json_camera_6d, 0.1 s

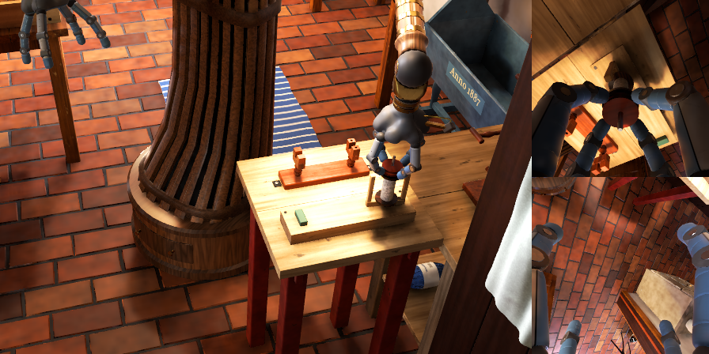R -510 -323 1807, 22 89 39, -12 43 -90, 195, tips 0 -110 179, 109 0 179, 0 109 179, -109 0 179. L 315 -30 1764, -4 74 67, 50 60 -63, 50, tips 0 35 178, 35 0 178, 0 -35 179, -35 0 178. Camera 1312, 4 -74 -67
{"right": {"position": [-0.510, -0.323, 1.807], "rotation": [0.967, -0.151, -0.203, -0.122, 0.426, -0.897], "gripper": 0.195, "thumb": [0.000, -0.110, 0.179], "index": [0.109, 0.000, 0.179], "middle": [0.000, 0.109, 0.179], "ring": [-0.109, 0.000, 0.179]}, "left": {"position": [0.315, -0.030, 1.764], "rotation": [0.867, -0.306, 0.393, 0.496, 0.596, -0.631], "gripper": 0.050, "thumb": [0.000, 0.035, 0.178], "index": [0.035, 0.000, 0.178], "middle": [0.000, -0.035, 0.179], "ring": [-0.035, 0.000, 0.178]}}

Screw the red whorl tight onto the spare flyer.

{"right": {"position": [-0.510, -0.323, 1.807], "rotation": [0.967, -0.151, -0.203, -0.122, 0.426, -0.897], "gripper": 0.195, "thumb": [0.000, -0.110, 0.179], "index": [0.109, 0.000, 0.179], "middle": [0.000, 0.109, 0.179], "ring": [-0.109, 0.000, 0.179]}, "left": {"position": [0.315, -0.031, 1.764], "rotation": [0.611, -0.513, 0.603, 0.791, 0.429, -0.437], "gripper": 0.063, "thumb": [0.000, 0.041, 0.179], "index": [0.041, 0.000, 0.179], "middle": [0.000, -0.042, 0.179], "ring": [-0.043, 0.000, 0.178]}}
